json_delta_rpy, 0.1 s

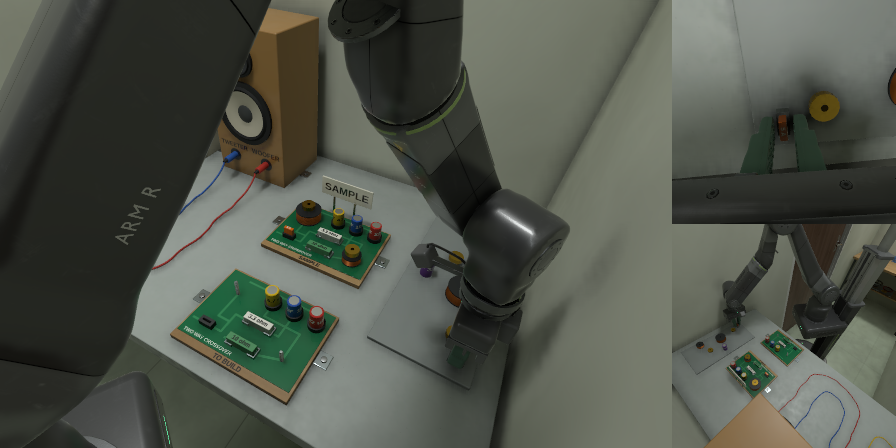R 553 -34 833, 0 0 -100, 86 51 0, 17. Base. Camera 243 -175 1310, 40 64 -66, 87 -50 5

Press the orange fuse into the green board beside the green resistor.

{"arm": {"rotation": {"roll": 0.0, "pitch": 0.1, "yaw": -0.3}, "grip": 0.00}}
